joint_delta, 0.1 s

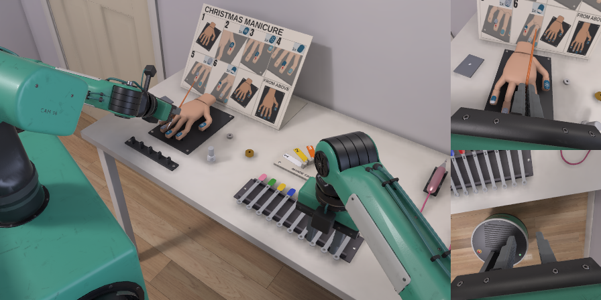R joints 104 52 -88 122 104 -96 54, 469 -215 184, 1 0 -100, 28 -96 0, 36. L joints 72 83 -83 138 28 -71 82, 525 400 100, 77 21 -60, 27 -96 0, 4. Torso joints 473. Base. Camera 63 -448 793, 45 59 -67, 79 -61 0

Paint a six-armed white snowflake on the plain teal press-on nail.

L498499499498498502500499 B500500500
